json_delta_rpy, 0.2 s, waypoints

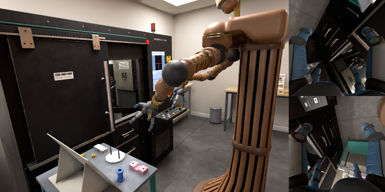R 566 -73 1073, 43 21 -88, -55 83 -6, 195, tips 0 -110 179, 109 0 179, 0 109 179, -110 0 179. L 570 383 1057, 70 -11 -71, 16 99 0, 195, tips 0 110 179, 110 0 179, 0 -110 179, -110 0 179. Base. Camera -203 1255 1492, 63 -74 -22, -77 -64 -5

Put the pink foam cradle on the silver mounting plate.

{"right": {"position": {"x": -14.6, "y": -3.1, "z": -7.8}, "rotation": {"roll": -1.6, "pitch": 3.1, "yaw": -1.2}, "thumb": {"thumb_x": 0.0, "thumb_y": 0.1, "thumb_z": 0.0}, "index": {"index_x": -0.1, "index_y": -0.1, "index_z": 0.1}, "middle": {"middle_x": 0.0, "middle_y": -0.1, "middle_z": 0.0}, "ring": {"ring_x": 0.2, "ring_y": -0.1, "ring_z": 0.1}}, "left": {"position": {"x": 0.1, "y": -0.5, "z": 0.4}, "rotation": {"roll": 0.0, "pitch": -0.3, "yaw": -0.2}, "index": {"index_x": 0.1, "index_y": 0.0, "index_z": 0.0}, "middle": {"middle_x": 0.0, "middle_y": -0.1, "middle_z": 0.0}, "ring": {"ring_x": -0.1, "ring_y": 0.0, "ring_z": 0.0}}, "base": {"forward": -0.1, "left": 0.0, "turn_left": 0.0}}
